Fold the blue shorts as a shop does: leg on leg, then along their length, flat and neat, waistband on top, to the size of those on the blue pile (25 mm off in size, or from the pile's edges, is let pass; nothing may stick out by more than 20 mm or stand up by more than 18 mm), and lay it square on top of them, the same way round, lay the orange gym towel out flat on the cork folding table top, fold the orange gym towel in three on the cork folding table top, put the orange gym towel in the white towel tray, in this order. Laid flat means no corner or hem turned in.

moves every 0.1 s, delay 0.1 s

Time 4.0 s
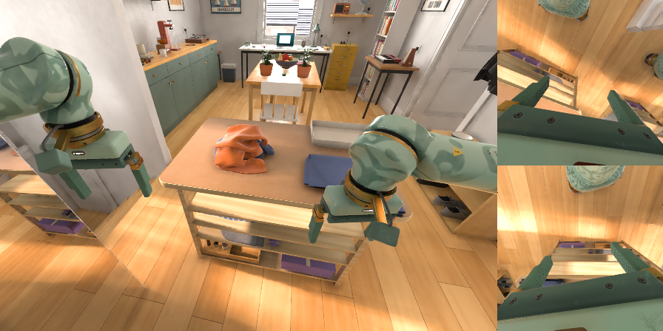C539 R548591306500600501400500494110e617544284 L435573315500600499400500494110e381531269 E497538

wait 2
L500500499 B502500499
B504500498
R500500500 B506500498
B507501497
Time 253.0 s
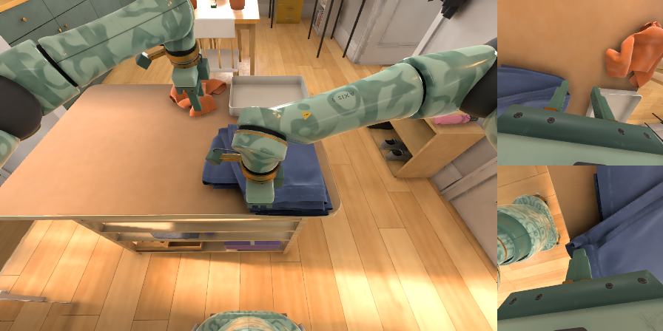C553 R505603303500600506500494600000e575529304 L465582365500598521499479598043e418538300 E500553

hold
hold
R500500500
R500501500
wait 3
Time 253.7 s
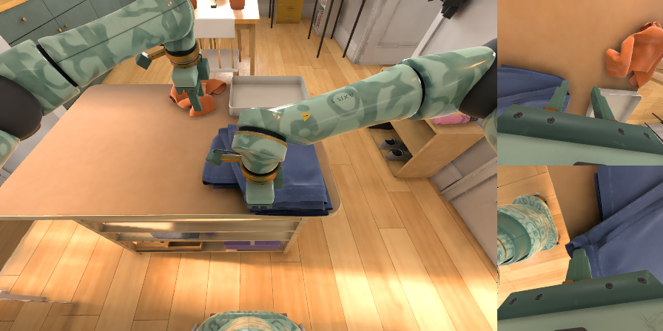C553 R505604303500600506500494600000e575529304 L465582365500598521499479598043e418538300 E500553

R500495499
R500488499
R501481499
R503477500
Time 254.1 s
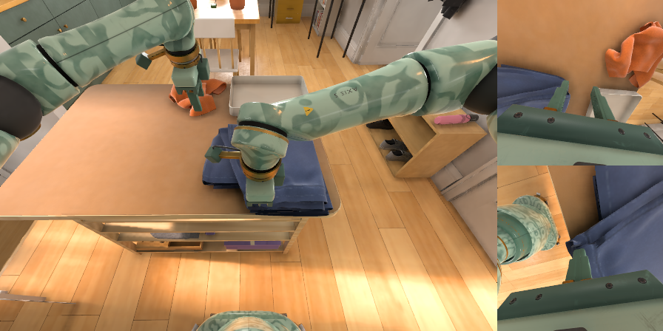C553 R505600303500600506500494600000e575527304 L465582365500598521499479598043e418538300 E500553

R505477501499500500500
R507479502
R510481504499500500500
R514482507498500500500
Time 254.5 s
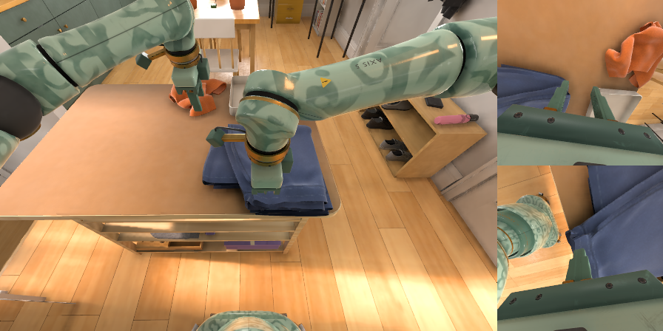C553 R508591304500600505499495600000e578522302 L465582365500598521499479598043e418538300 E500553

R518483510
R521484512499500500500
R525486514499500500500
R527489516498500500500
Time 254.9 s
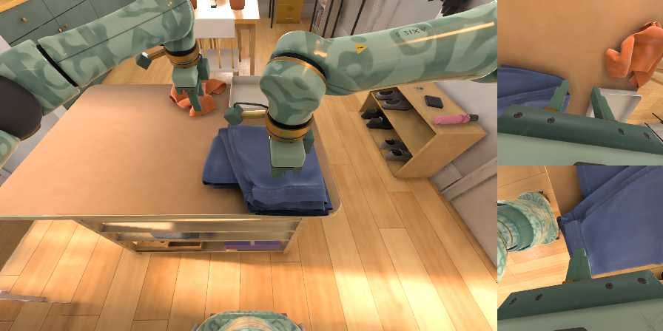C553 R516584309500600503499497600000e586517299 L465582365500598521499479598043e418538300 E500553

R528492517
R526494516499500499500
R520496512
R513498507
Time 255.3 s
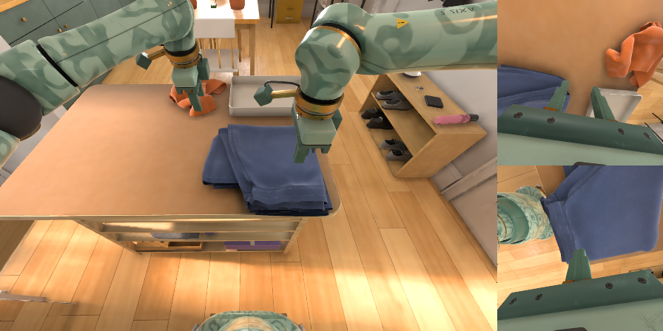C553 R528580316500600501499499600000e596516295 L465582365500598521499479598043e418538300 E500553

R507500503500500500500
R502500501
hold
hold
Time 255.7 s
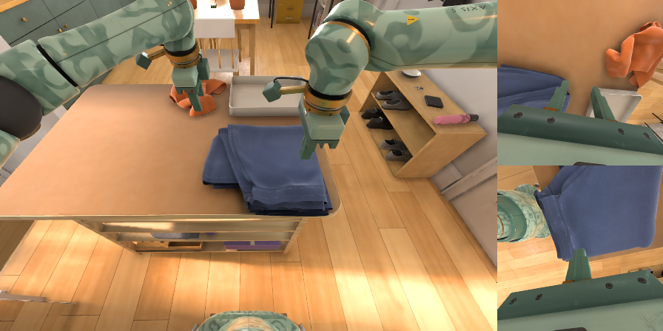C553 R530580318500600500499500600000e598516294 L465582365500598521499479598043e418538300 E500553

R502500505 L503500499
R504500513 L507500498499500500492
R506500521501500501500 L511501497498500500500
R507501527 L514502497497500499484
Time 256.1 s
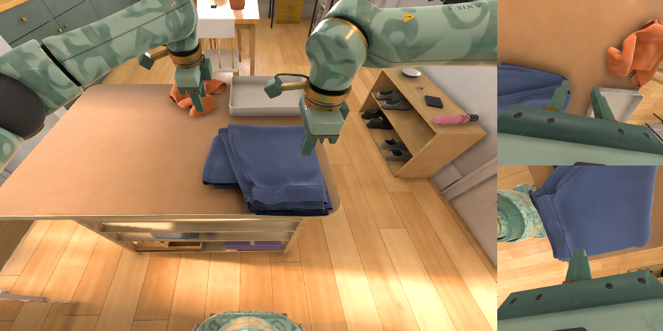C553 R531581322500600501499499600000e598516294 L467582365500598520499480598043e419538301 E500553

R508503530502500501500 L515503496497500499500
R508504531502500501500 L515505496497500499477
R507504530502500501500 L515506497497500499500
R507505529502500501500 L515507497497500499486
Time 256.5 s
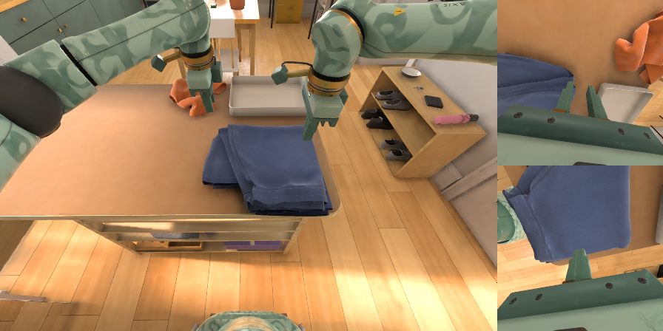C553 R535582335498600502499498600000e597517295 L474584364501599515499485599019e424538302 E500553

R507506527503500501500 L514508497497500499500
R506507526503500501500 L513509497497500500496
R506508526502500501500 L513510497497501500500
R506509525502500501500 L512510498497501499495
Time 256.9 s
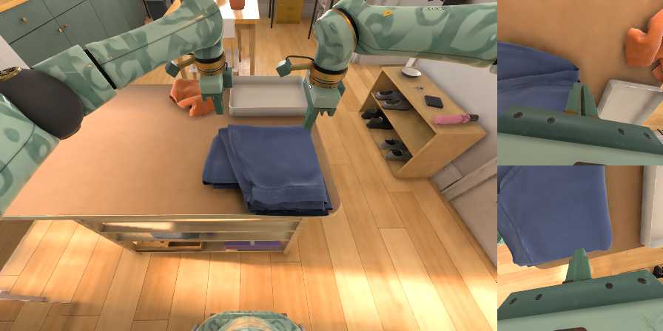C553 R537585347497600505499495600000e594520297 L480588363502599510499490599005e430539303 E500553

R505510524502500501500 L512510498498500499500
R504511523502500501500 L512511498498500499500
R504516523 L511514499
R503521521 L511517499
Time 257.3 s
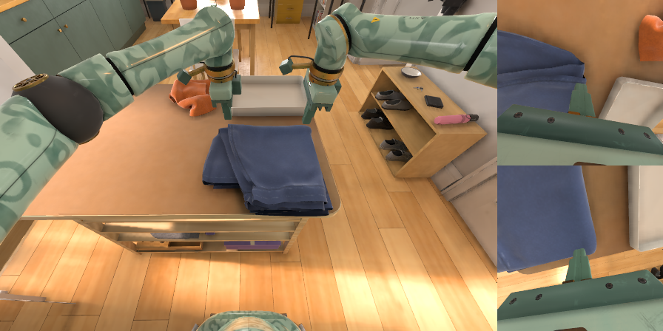C553 R539590358495600506500493600000e590524300 L485593363504600506499494600000e436542304 E500553

R502523513 L507519500
R501522505 L503519500
R499516501 L501514499
R499510499 L500510499
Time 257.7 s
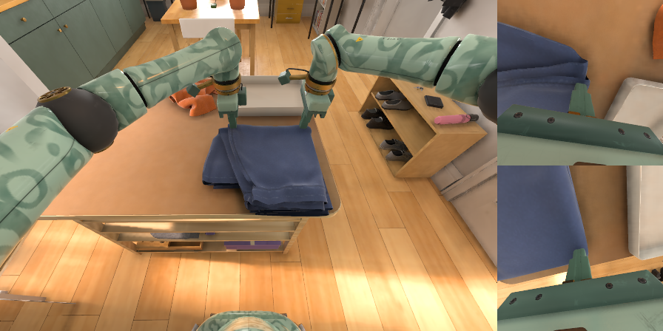C553 R540600363495600507500493600000e585531302 L487601363504600506499494600000e440546303 E500553

R500505499 L500505499
hold
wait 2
L500500500
R501501500 L500501500
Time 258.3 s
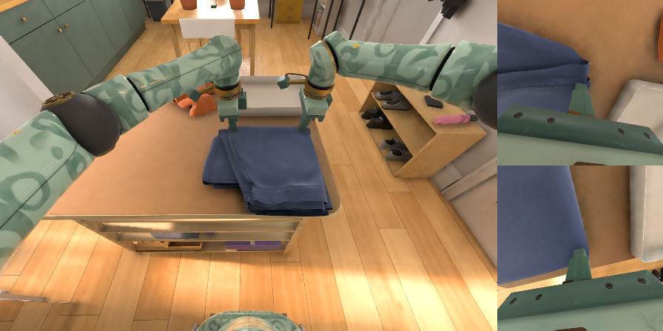C553 R540602363495600507500493600000e585533302 L488604362504600507500493600000e440548303 E500553

R501502500
R500502499
hold
hold
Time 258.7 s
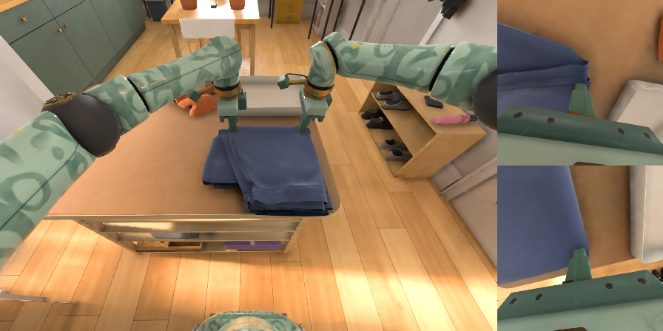C553 R540602363495600507500493600000e585533302 L488604363504600507499493600000e440548303 E500553

hold
L500501500
hold
L500501499
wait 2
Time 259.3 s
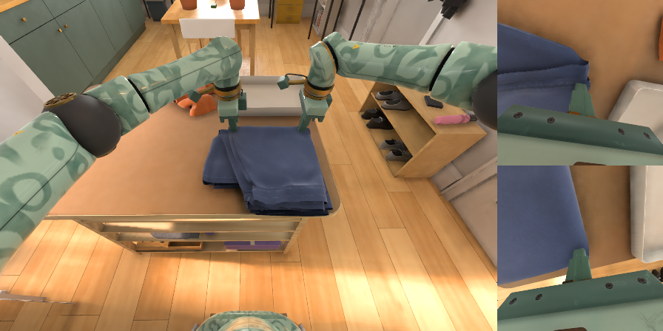C553 R540602363495600507500493600000e585533302 L488604363504600507500493600000e440548303 E500553

hold
L500500500
hold
hold
L500501500
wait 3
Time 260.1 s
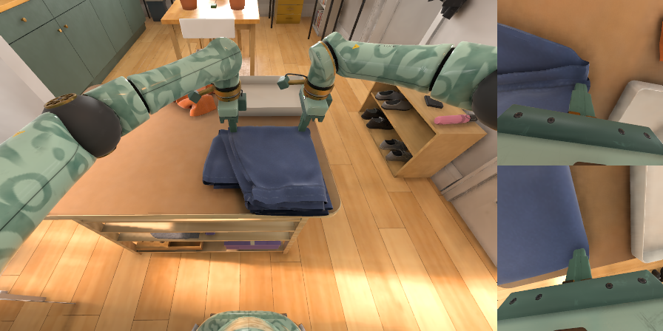C553 R540602363495600507500493600000e585533302 L487605363504600507499493600000e440549303 E500553

hold
L500501499
hold
L500501500
L500501500
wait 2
R501495500 L500495500
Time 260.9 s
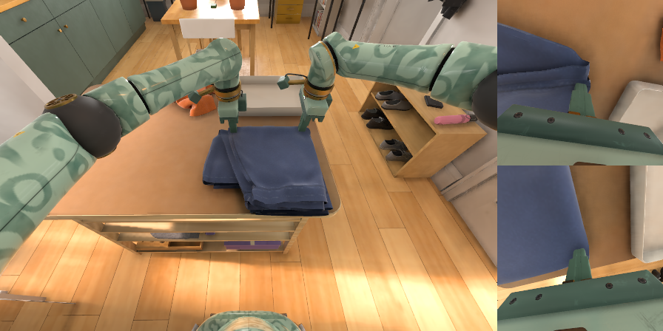C553 R540602363495600507500493600000e585533302 L488605363504600507499493600000e440549303 E500553

R500488500 L500488500500500500510
R499481499 L499480499500500500508
R498475499500500500511 L497475499501500501510
R496475498 L494474499502500501500
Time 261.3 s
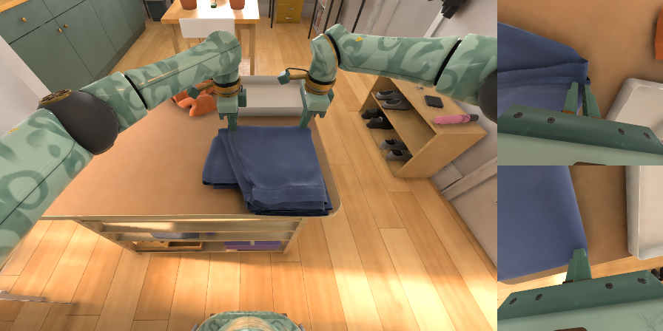C553 R540598363495600507500493600000e585530302 L487600362504600507499493600006e439546303 E500553

R492477498501500499520 L490476498503500501514
R488480497501500498500 L484479497503500501500
R485481495500500498510 L479480496503500501510
R481483494500500498500 L473482495503500501500
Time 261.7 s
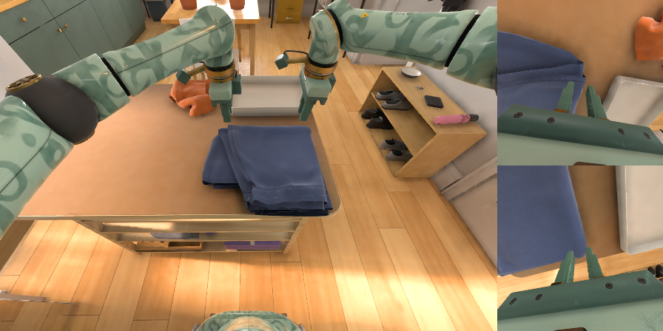C553 R537588363496600508500492600022e584524302 L483590362502599511500489599024e433541303 E500553

R479485493501500498509 L469484494503499501507e467489494
R477489492 L467487494502499501500
R478492492500500499503 L468491494502500501503
R483496494500500499500 L476495495
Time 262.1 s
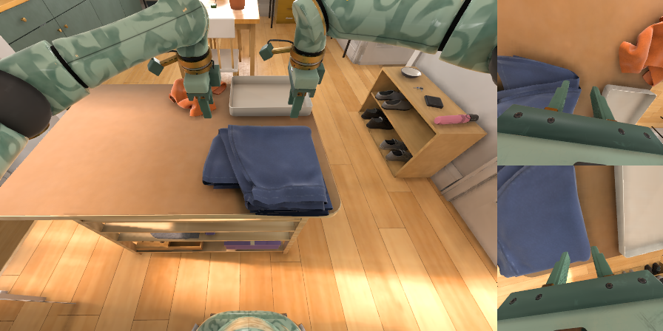C553 R528582360499600509499491600041e578520302 L470583360501599515499485599041e419538301 E500553

R489498496 L484497496501500500500
R495499498 L493498498
R499499499 L498499499
hold
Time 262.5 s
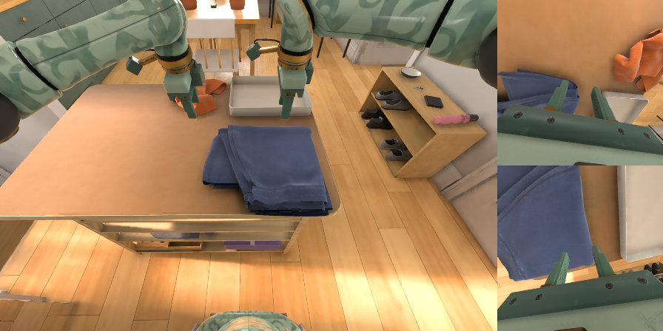C553 R523581358500600509499491600044e575519303 L463582358500598517499483598044e412537298 E500553

hold
B500502500
B502505500
B505511500
